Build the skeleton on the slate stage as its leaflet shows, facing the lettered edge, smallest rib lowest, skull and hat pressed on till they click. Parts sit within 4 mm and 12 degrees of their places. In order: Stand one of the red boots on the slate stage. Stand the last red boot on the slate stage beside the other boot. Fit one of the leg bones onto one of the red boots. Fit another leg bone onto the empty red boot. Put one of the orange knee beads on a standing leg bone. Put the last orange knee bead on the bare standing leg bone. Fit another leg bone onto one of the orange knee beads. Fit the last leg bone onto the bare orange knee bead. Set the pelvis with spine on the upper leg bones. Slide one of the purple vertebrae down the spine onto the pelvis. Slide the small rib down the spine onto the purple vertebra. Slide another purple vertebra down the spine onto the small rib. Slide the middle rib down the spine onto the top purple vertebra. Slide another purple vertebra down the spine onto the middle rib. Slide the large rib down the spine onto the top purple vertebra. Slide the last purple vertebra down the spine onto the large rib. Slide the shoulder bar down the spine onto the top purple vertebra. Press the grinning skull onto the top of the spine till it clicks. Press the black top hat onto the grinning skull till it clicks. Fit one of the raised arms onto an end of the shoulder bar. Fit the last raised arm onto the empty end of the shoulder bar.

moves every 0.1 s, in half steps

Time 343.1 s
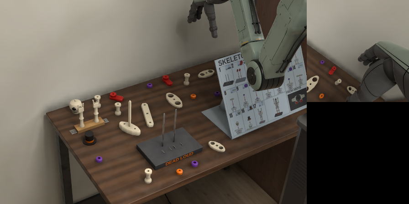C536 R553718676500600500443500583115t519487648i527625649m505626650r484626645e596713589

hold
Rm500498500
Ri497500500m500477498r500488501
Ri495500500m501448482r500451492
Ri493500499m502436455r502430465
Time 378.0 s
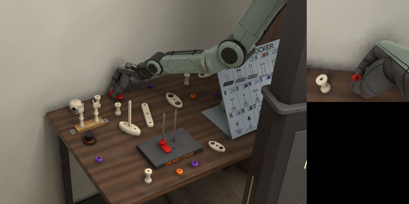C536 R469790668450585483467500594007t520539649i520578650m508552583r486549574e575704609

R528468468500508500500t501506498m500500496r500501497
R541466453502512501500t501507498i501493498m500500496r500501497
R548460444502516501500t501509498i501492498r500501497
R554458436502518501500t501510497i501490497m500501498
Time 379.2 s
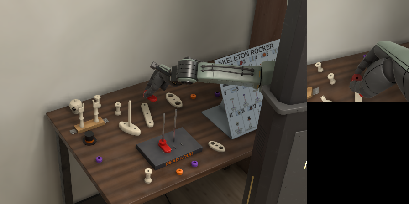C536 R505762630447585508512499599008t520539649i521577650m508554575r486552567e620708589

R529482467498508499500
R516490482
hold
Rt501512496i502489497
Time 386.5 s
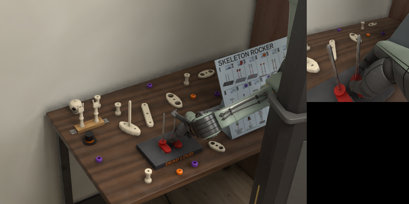C536 R528787597451585519536500593007t521539649i521577650m508554576r486552567e622708587

R501506498
R501508498
hold
hold
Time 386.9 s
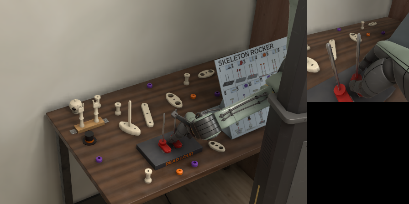C536 R528787597450585519536500593007t522540648i521578650m508554576r486552567e622708587

R500500500
hold
hold
hold
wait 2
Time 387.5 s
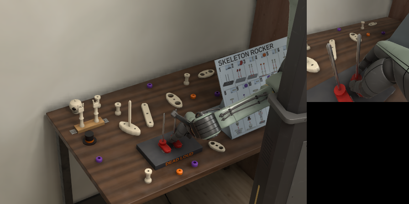C536 R528787597450585519536500593007t521540648i521578650m508554576r486552567e622708587

R501500498
R501498498
R501496498500502500500
R501498498500506500500
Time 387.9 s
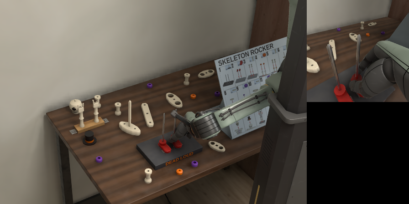C536 R528787597451585519537501593007t521540648i521578650m508554576r486552567e622708587

R501498498500508500500
R501498498500506500500
R501500498500504500500
R503504500
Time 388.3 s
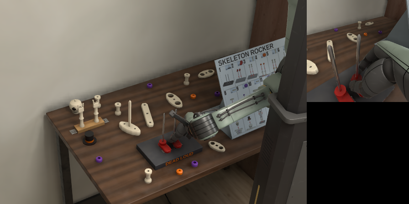C536 R528787597451585521541501591007t521540648i521578650m508554576r486552567e620708587

R503506500
R503508500
Rt498513496
R500498500
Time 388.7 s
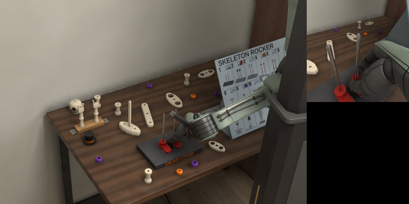C536 R528787597451585521541501591007t522540648i521578650m508554576r486552567e620708586

hold
hold
hold
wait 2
R503500500
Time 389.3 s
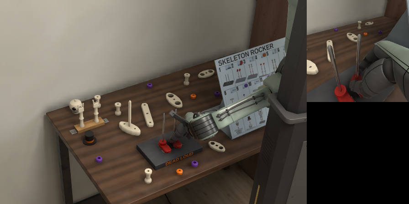C536 R528787597451585521541501591007t521540648i521578650m508554576r486552567e620708586

R503498500
R501498498500502500500
R501498498500508500500
hold
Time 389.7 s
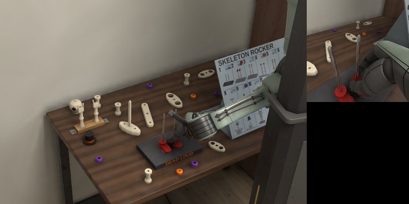C536 R528787597452585522544501590007t520540648i521578650m508554576r486552567e619708586

R501502498
R503506500500502500500
R503508500
hold
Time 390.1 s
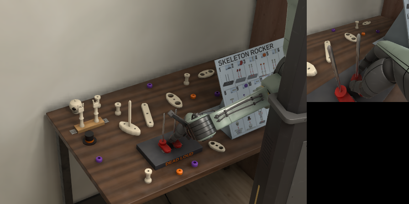C536 R528787597452584523544501590007t521540648i521578650m508554576r486552567e618708586

R500498500
hold
hold
hold
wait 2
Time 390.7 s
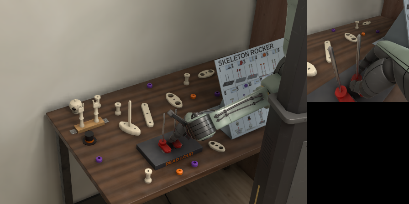C536 R528787597452585523544501590007t520540648i521578650m508554576r486552567e618709586

R501500498
R501500498500504500500
R501498498500508500500
R501502498
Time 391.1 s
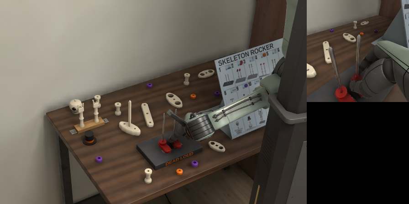C536 R528787597453585525547501588007t520540648i521578650m508554576r486552567e617709585

R503504500
R503506500
R503508500
R501508498
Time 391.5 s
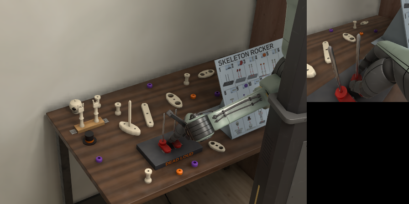C536 R528787597453584525548501588007t521540648i521578650m508554576r486552567e617709585

R500500500
hold
hold
hold
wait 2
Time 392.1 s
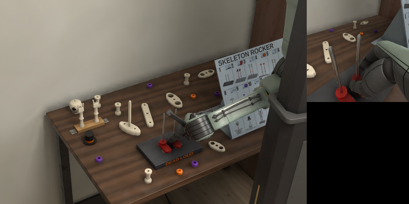C536 R528787597453585525548501588007t520540648i521578650m508554576r486552567e617709585

R501500498
R501498498
R501496498501502498500
R501498498501506498500
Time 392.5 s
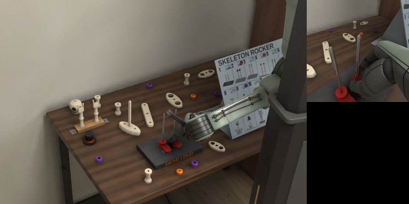C536 R528787597453585525548501588007t520540648i521578650m508554576r486552567e616709585

R501500498500508500500
R501502498
R503504500
R503506500
